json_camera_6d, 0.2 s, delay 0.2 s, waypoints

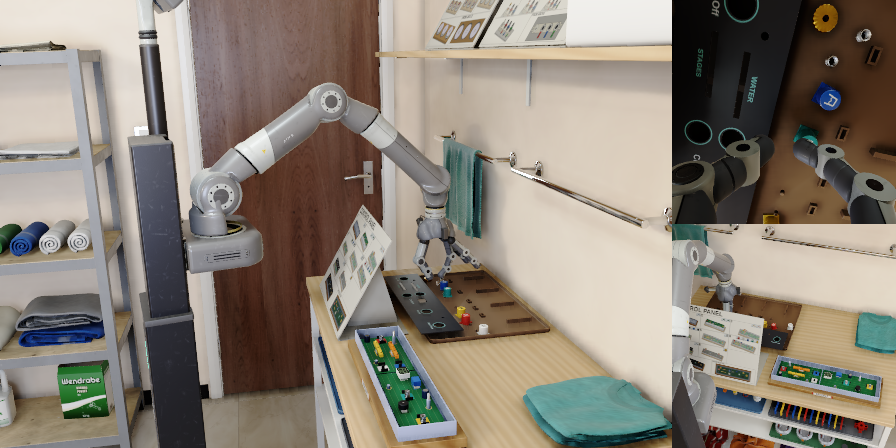R 302 146 1982, 5 97 26, 94 -13 32, 16, tips 0 -21 176, 30 124 157, 0 19 178, -30 125 156. Base. Camera 738, -4 -97 -26
{"arm": {"position": [0.302, 0.146, 1.982], "rotation": [-0.339, -0.226, 0.913, 0.940, -0.130, 0.317], "gripper": 0.016, "thumb": [0.000, -0.021, 0.176], "index": [0.030, 0.124, 0.157], "middle": [0.000, 0.019, 0.178], "ring": [-0.030, 0.125, 0.156]}, "base": [0.000, 0.000, 0.000]}

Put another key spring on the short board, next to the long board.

{"arm": {"position": [0.317, 0.137, 2.060], "rotation": [-0.370, -0.220, 0.902, 0.927, -0.147, 0.345], "gripper": 0.016, "thumb": [0.000, -0.021, 0.176], "index": [0.030, 0.124, 0.157], "middle": [0.000, 0.018, 0.178], "ring": [-0.030, 0.125, 0.156]}, "base": [0.000, 0.000, -0.001]}
